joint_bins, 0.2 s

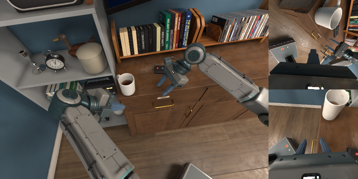R joints 17 16 94 42 -91 -50, 616 -256 66, 30 45 -84, 83 -56 0, 47. L joints 51 -14 43 34 -105 10, 687 -51 123, -31 -62 -73, -1 -76 65, 0. Torso joints 882. Camera 479 76 577, 39 -41 -83, -79 -61 -8

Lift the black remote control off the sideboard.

126 142 123 140 141 134 190 128 128 128 128 128 128 0 128
